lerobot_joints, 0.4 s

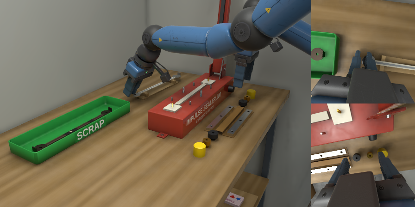R joints -19 1 116 -2 -113 17, 423 -103 82, 8 0 -100, 2 -100 0, 75. L joints -13 39 46 -4 -56 9, 747 80 40, 50 -5 -87, -10 -100 0, 16. Torso joints 711. Camera 122 881 428, 50 -77 -40, -84 -54 -1
{"right_j1.pos": -19.1, "right_j2.pos": 1.0, "right_j3.pos": 116.2, "right_j4.pos": -1.7, "right_j5.pos": -112.5, "right_j6.pos": 17.4, "right_grip.pos": 80, "left_j1.pos": -12.7, "left_j2.pos": 38.9, "left_j3.pos": 46.4, "left_j4.pos": -4.4, "left_j5.pos": -55.8, "left_j6.pos": 8.7, "left_grip.pos": 17, "t1.pos": 711.1}

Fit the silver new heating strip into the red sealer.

{"right_j1.pos": -19.1, "right_j2.pos": 1.0, "right_j3.pos": 116.1, "right_j4.pos": -1.7, "right_j5.pos": -112.5, "right_j6.pos": 17.4, "right_grip.pos": 80, "left_j1.pos": -12.9, "left_j2.pos": 38.8, "left_j3.pos": 46.6, "left_j4.pos": -4.9, "left_j5.pos": -55.8, "left_j6.pos": 8.9, "left_grip.pos": 0, "t1.pos": 711.1}
